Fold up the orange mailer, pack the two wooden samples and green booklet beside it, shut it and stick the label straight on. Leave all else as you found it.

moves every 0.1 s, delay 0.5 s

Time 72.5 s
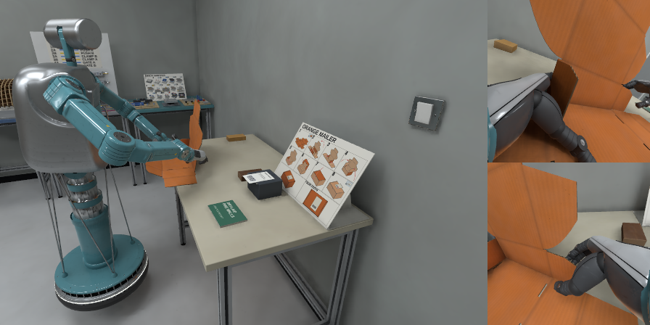C523 R440631558465567565591509540045t515517624i521577626m504577625e397577457 L416643609538536415408510463096t516537605i521369607m504370608e321589660

R466498527498508493500 Li500500499
R474499535500509495500i500497500 Li500500499
R485501542501512497500i500496499
R496502544500513498500
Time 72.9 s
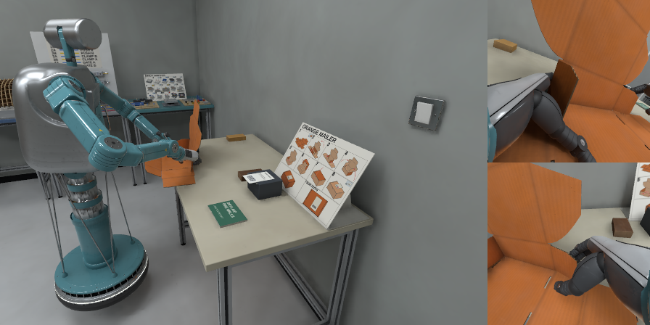C523 R430630556475571565596509527046t515517624i521579626m504577625e388583452 L416643609538536415407510463096t516537605i521370607m504370608e321589660

R505503538500511500500e496523548
R509503529500508500500e501512537 Li500500501
R507503516i501501501
Ri501502501 Lt491501497
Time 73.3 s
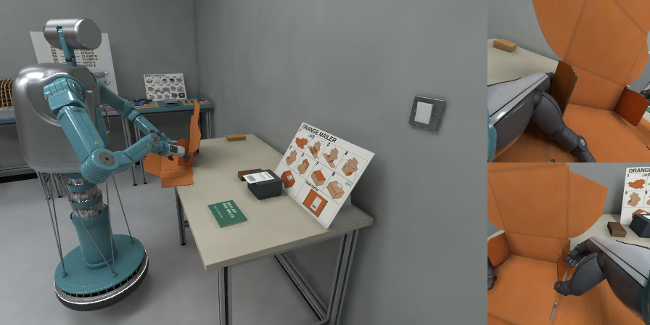C523 R418629566490574566599501515045t515517624i521577626m504577625e379599463 L416643609538536415407510463096t516537605i521370607m504370608e321589660

R501501501
Ri500501500m500501500
Li501502501
R499500500
